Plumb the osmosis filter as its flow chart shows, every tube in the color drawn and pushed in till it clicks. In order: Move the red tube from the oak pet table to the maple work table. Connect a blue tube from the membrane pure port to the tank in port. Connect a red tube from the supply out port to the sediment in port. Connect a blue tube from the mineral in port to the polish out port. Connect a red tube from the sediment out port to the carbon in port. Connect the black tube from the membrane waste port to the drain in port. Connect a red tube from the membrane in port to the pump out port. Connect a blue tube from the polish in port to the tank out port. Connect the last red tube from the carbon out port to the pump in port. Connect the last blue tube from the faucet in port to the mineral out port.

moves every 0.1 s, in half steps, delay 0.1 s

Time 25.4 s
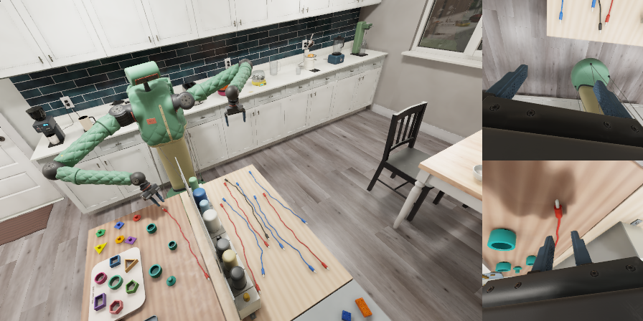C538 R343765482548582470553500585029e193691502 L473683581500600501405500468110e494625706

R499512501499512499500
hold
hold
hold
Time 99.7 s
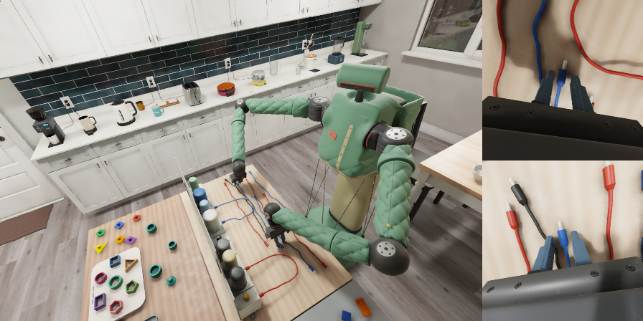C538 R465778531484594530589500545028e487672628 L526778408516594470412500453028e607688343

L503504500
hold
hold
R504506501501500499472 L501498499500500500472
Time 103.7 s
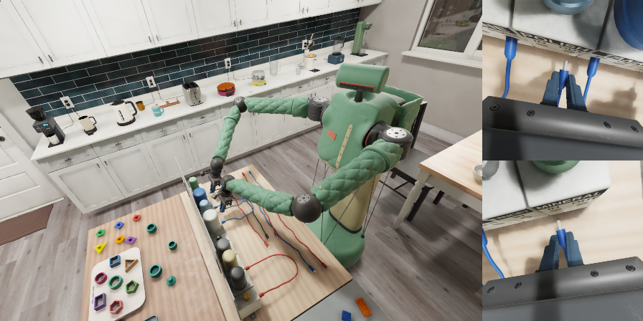C538 R422767507469594485456500590014e485666623 L442768466469594485456500590013e551680393

hold
L503498497
hold
hold
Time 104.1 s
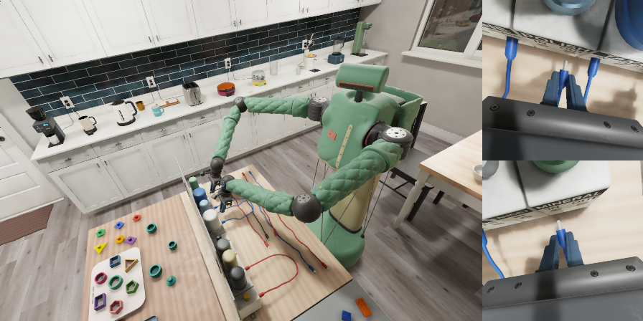C538 R423767506469594485456500590014e485666623 L442768465469594485456500590013e551680393

hold
R499494499 L499496499
R494494497 L494496497
R490494493 L489496494
R486496491 L486496491
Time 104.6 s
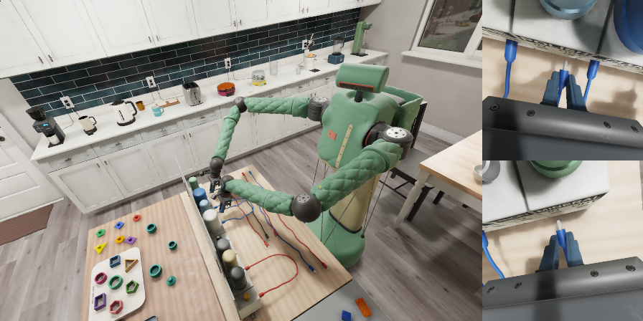C538 R421767506469594485456500590014e484666622 L441768465469594485456500590013e551680394

R482496490 L485496490
R483496488 L483496491
R485496490 L483496491
R482494490 L483496488
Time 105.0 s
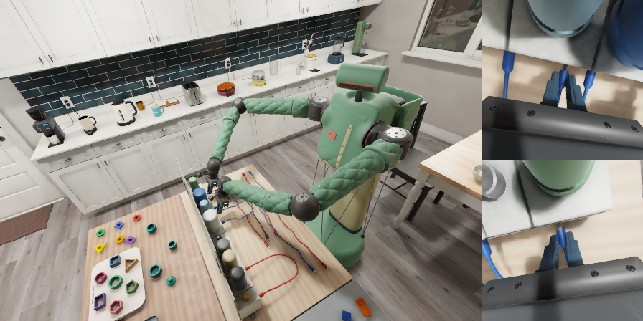C538 R417767504469594485456500590014e483667619 L437768463470594485456500590013e550681395

R483494491 L483496488
R483494491 L482496487
R480494491 L479496487
R479494490499502504500 L475496485
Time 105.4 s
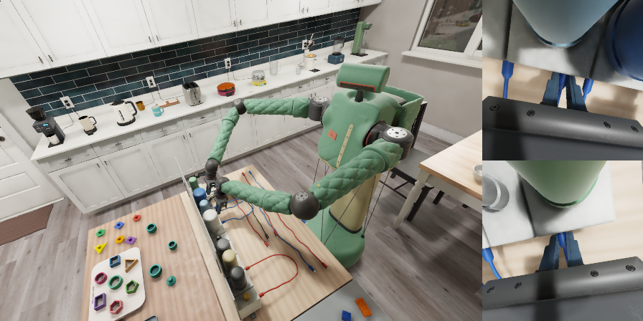C538 R416767503471595485455501589014e482667617 L436768463471595485456500590014e549682397

R478494491
hold
hold
R493494498 L494496494
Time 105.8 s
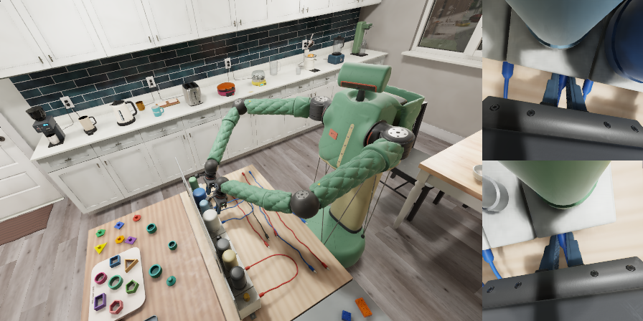C538 R416767503472595486456500590014e482668616 L436768462473595486456501590013e548682398

R507494504 L507496502
hold
R504494501
L503496497500500503500
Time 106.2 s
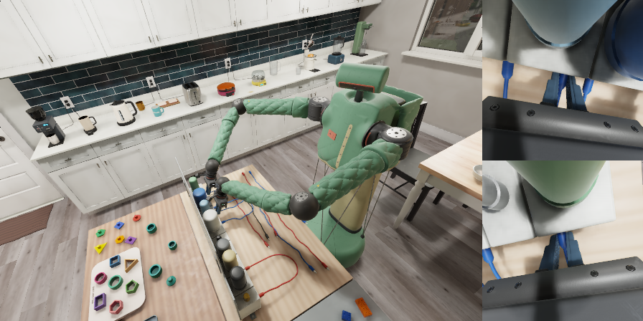C538 R416767503470594485456500590014e483667618 L436768462470594485456500590013e549681396

hold
hold
R501494501501500501510 L504496499500500503510
hold
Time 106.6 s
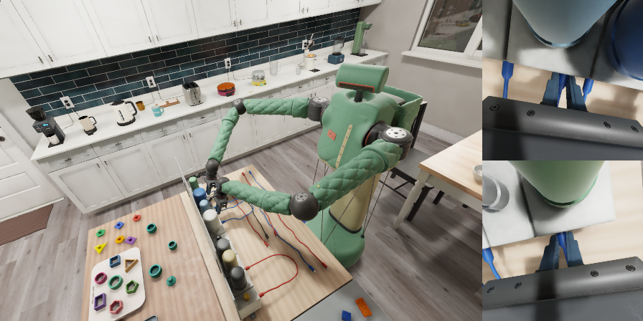C538 R416767503469594485456500590014e483667618 L436768462470594485456500590013e549681395

hold
hold
R503494500500502500477 L503494500500498500477
R504490501500506500500 L503490500500494500500
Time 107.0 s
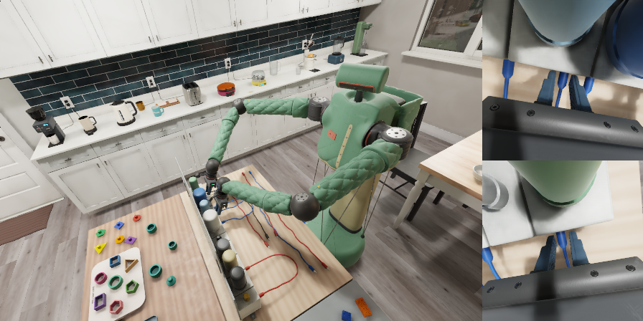C538 R416767503469594485456500590023e483667619 L436768462470594485456500590023e550681395

R506484503500512500500 L506484500500488500500
R507472507501522501500 L510472499499478501500
R510458510501532501515e495488486 L516458499499468501514e491498517
R512444516500538503500e497484489 L524446493499460501500e490488515
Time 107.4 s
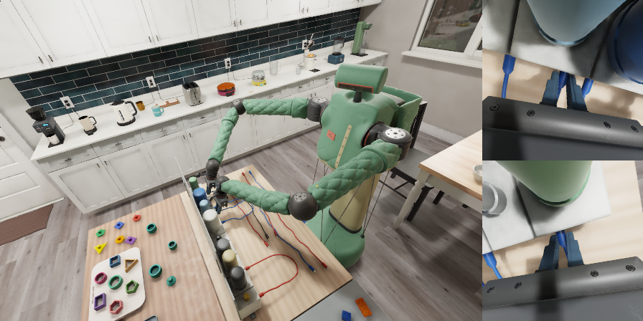C538 R416762504467594491473500596015e483665619 L437766463473594480442500582024e549680396

R517456520500540500500e495492486 L533438488500456503500e491484511
R519474520500540500500 L541464474499458501500
R514494526500540500500 L547494460500460500500
R512508533501540499500 L555504447501458499500
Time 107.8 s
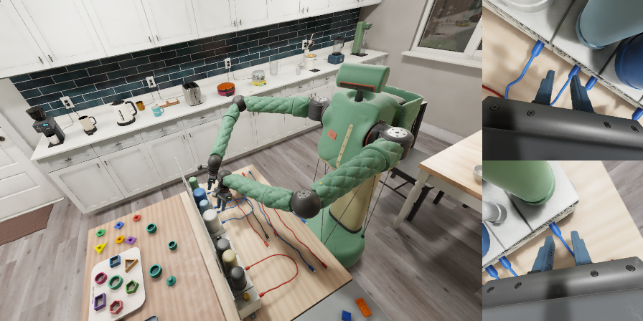C538 R420758510465594500501500600029e484663620 L446759456479594473420499561028e551676392

R518508536501538499500 L562504443501460499500
R523504536500540500500 L569500442500460500500
R528500537500540500500 L573498443500462500500
R531500534500538500500 L573498446500460500500
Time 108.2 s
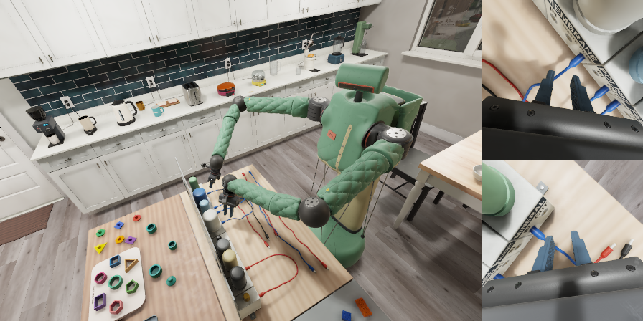C538 R423760516467594509526500597029e485664623 L458760446486594469408499539028e558676381

R532502533501538501500 L573500443499460499500
R532502530501540501500 L572504445499460499500
R533502529500540500500e497504494 L572504445500460500500
R535502527500538497500 L573504449500462500500
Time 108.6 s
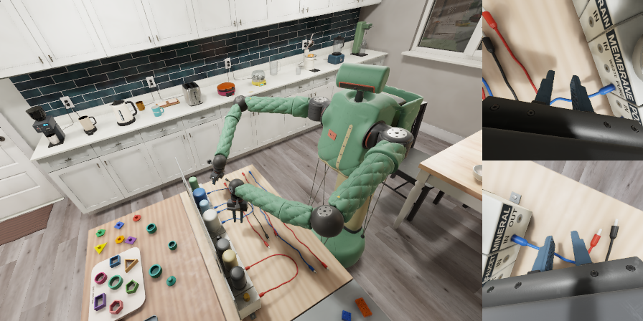C538 R430761524471594519555500583029e486665626 L474761433497594466400499507028e567678371

R536502529501538499500 L574502448500462500500
R535504527500540500500 L573502449500460500500
R533508526500540500500 L570504449500460500500
R532510525500538500500 L573506449499462499500
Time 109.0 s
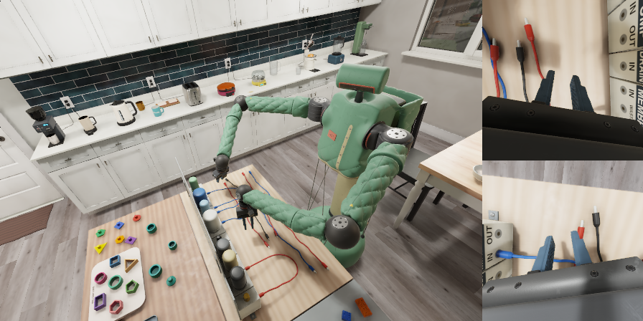C538 R437763529478594526577500564029e487666628 L489762422507594466402499479028e578680361

R532512522500536500500 L572510450501462499500
R528510517500530500500 L572512450501462499500
R521506510500520500500 L564510457500466500500
R513502504500510500500 L550506466500474500500
